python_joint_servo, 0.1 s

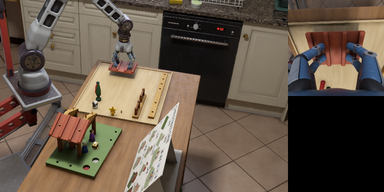R joints 14 23 113 0 44 31, 769 -121 63, 0 0 -100, 70 -71 0, 54, tips 18 -36 147, 18 34 146, -18 34 146, -18 -36 146. Torso joints 383. Base. Camera -266 -1791 1253, 47 66 -58, 83 -55 5
arm.servo_j([0.248, 0.401, 1.975, 0.000, 0.766, 0.548])
arm.gripper.move(0.054)
arm.move_thumb(0.018, -0.036, 0.147)
arm.move_index(0.018, 0.034, 0.146)
arm.move_middle(-0.018, 0.034, 0.146)
arm.move_ring(-0.018, -0.036, 0.146)
torso.move(0.383)
base.move(0.000, 0.000, 0.000)

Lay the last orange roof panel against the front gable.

arm.servo_j([0.290, 0.292, 1.955, -0.023, 0.907, 0.521])
arm.gripper.move(0.039)
arm.move_thumb(0.018, -0.020, 0.143)
arm.move_index(0.018, 0.010, 0.140)
arm.move_middle(-0.018, 0.010, 0.140)
arm.move_ring(-0.018, -0.011, 0.141)
